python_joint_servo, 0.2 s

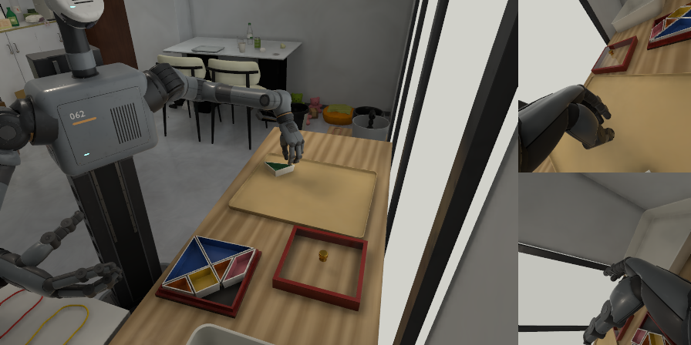R joints 8 35 11 101 -76 59 -125, 551 -195 373, 4 98 17, 92 3 -39, 96, tips 17 -13 122, 29 106 123, 6 107 125, -18 107 121. L joints -50 48 44 121 84 -62 -29, 293 552 127, -2 0 -100, -98 21 2, 17, tips 17 -30 123, 25 -64 125, 6 -64 124, -13 -40 67. Torso joints 669. Base. Camera 1044 -256 766, -64 56 -54, 67 74 -2
right.servo_j([0.133, 0.607, 0.185, 1.769, -1.326, 1.035, -2.185])
right.gripper.move(0.096)
right.move_thumb(0.017, -0.013, 0.122)
right.move_index(0.029, 0.106, 0.123)
right.move_middle(0.006, 0.107, 0.125)
right.move_ring(-0.018, 0.107, 0.121)
left.servo_j([-0.881, 0.841, 0.761, 2.120, 1.460, -1.082, -0.500])
left.gripper.move(0.017)
left.move_thumb(0.017, -0.030, 0.123)
left.move_index(0.025, -0.064, 0.125)
left.move_middle(0.006, -0.064, 0.124)
left.move_ring(-0.013, -0.040, 0.067)
torso.move(0.669)
base.move(0.000, 0.000, 0.000)

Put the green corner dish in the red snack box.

right.servo_j([0.134, 0.607, 0.184, 1.768, -1.327, 1.035, -2.185])
left.servo_j([-0.873, 0.739, 0.807, 2.044, 1.487, -1.158, -0.659])
left.gripper.move(0.018)
left.move_thumb(0.017, -0.030, 0.124)
